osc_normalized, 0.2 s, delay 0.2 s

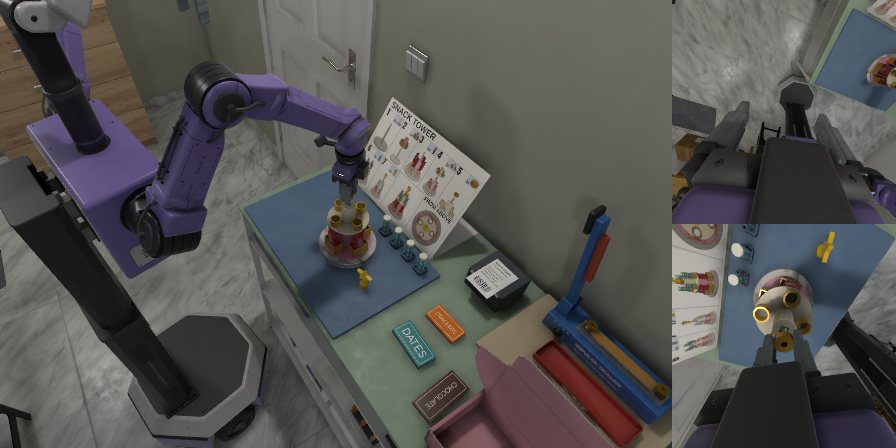R 505 -302 230, 0 0 -100, -93 -37 0, 27. L 443 226 543, 0 0 -100, 0 -100 0, 94. Base. Camera -56 -882 1056, 43 48 -76, 74 -67 0

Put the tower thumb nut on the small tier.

[0.000, 0.002, -0.036, 0.000, 0.000, 0.000, 0.99, 0.000, 0.000, 0.000, 0.000, 0.000, 0.000, -1.00, 0.000, 0.000, 0.000]
